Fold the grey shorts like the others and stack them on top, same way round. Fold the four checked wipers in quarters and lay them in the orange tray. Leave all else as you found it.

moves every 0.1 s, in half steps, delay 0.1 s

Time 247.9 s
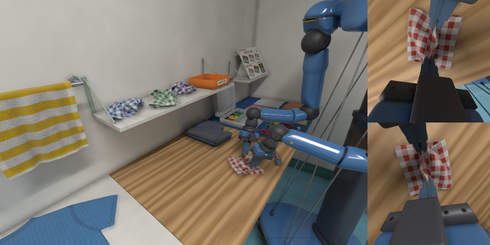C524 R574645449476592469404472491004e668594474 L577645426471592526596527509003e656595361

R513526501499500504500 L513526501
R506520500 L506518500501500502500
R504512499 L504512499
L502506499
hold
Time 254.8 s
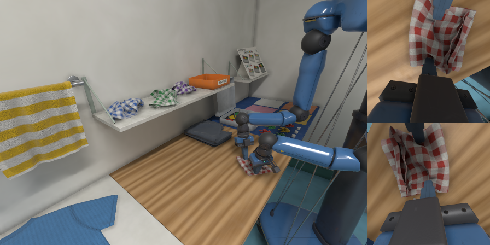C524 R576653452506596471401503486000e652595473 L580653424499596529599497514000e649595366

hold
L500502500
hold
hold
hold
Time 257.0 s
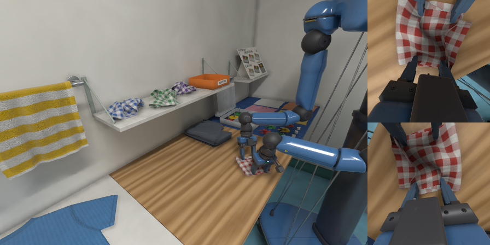C524 R581653452506596471401502486056e657595473 L585654425498596529599498514056e652595364

R515506502 L513504503
R513506501502500499511 L513502503499500498511
R515504502 L513502503
R513504501499500498512 L511504503501500498512
R513504503 L513504501
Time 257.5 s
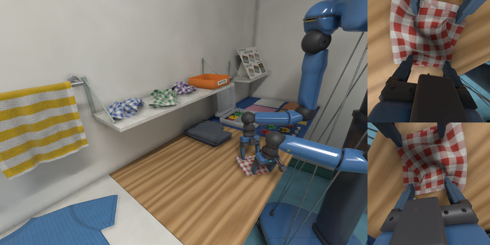C524 R585653453505596472401501486085e661595473 L588654426498596529599498514085e654595362

R513506503 L515504500
R515504502 L515502502499500498497
R513504501 L511502501
L506502500499500498490
L502502501499500498490
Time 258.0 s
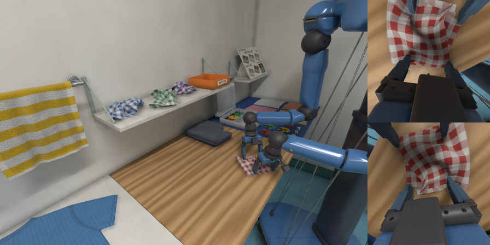C524 R587653453505596471401501486091e664595473 L591654426498596529599498514088e656595361

L501502502501500498509
hold
R504504501
hold
hold
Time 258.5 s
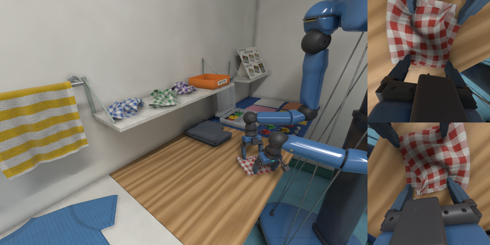C524 R587653453505596471401501486090e664595473 L591653426498596529599498514090e656595360

hold
R502500499 L500498500
R502494499 L500492500
R498484501 L498482501
R494474500499500498485 L494472500500500500490
R482468496 L483468498500500500490
R469468494501500498471 L470468496499500498471
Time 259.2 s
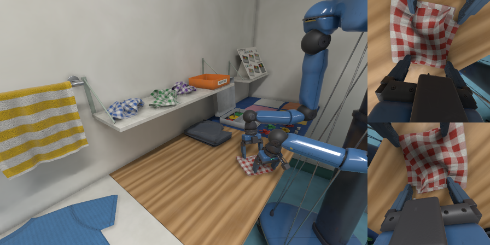C524 R587650453506596471401502486090e663595473 L591650426498596529599497514090e656595361

R457474493 L459472494
R450484493499500498463 L453482494501500498460
R448492493499500496500 L451492495501500498466
R448500493499500498483 L451500495499500498466
R459516494 L459516494
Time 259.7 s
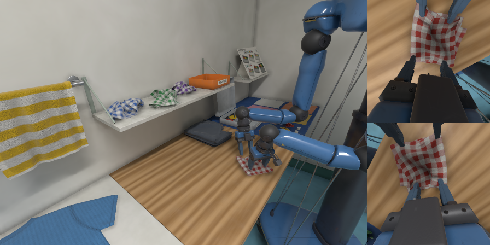C524 R575644451509595471401505486046e650595472 L580644424500595530599495514057e648595366

R472530495 L472530495
R485534498 L487534497
R498530501 L496530499
R502520499 L500520500
R500512500 L502512499
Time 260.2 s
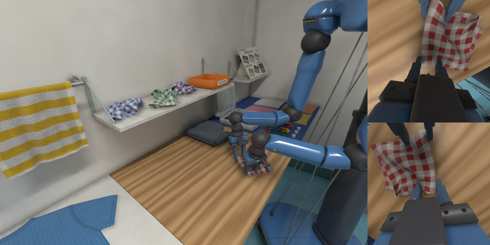C524 R568651450509595471401505486038e643595472 L573651423501596530599495514038e643595369

R500506500 L502506499
L500502500
hold
hold
hold
R500502500 L500500500
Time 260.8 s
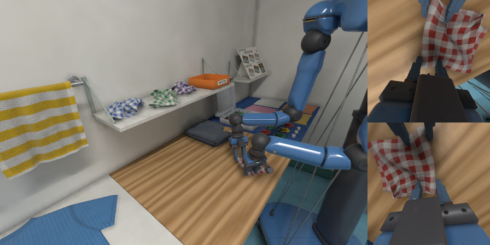C524 R569653450509595471401505486038e643595472 L573653423501596530599495514038e643595369

R500504500 L500502500
R500506500
R500506500 L500502500
R501506502
hold
